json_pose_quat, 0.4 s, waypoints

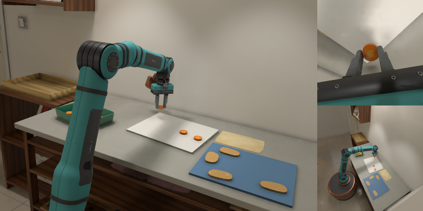R 791 -33 79, 0 1 -100, -71 71 0, 33. Camera -574 -574 600, 87 35 -33, 40 -92 7
{"arm": {"position": [0.791, -0.033, 0.079], "rotation": [0.002, -0.383, 0.924, 0.003], "gripper": 0.033}}

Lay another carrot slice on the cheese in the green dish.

{"arm": {"position": [0.675, 0.091, 0.099], "rotation": [0.001, -0.383, 0.924, 0.001], "gripper": 0.031}}
